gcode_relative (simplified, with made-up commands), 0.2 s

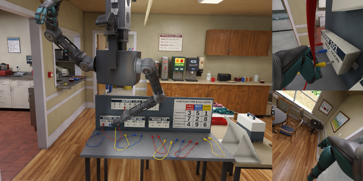R 470 -252 955, 0 0 -100, 100 0 0, 96, tips 15 -12 123, 21 106 124, 4 106 125, -13 107 122. L -237 -101 77, -47 -16 -87, -31 95 -1, 3, tips 18 -33 107, 19 -57 109, 6 -45 63, -10 -43 55. Base. Camera 1507 545 812, -95 -25 -19, -26 97 3

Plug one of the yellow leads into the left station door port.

T2 G91 G1 X-3.6 Y-0.6 Z0.2 A0.0 B0.0 C0.0 S0.4
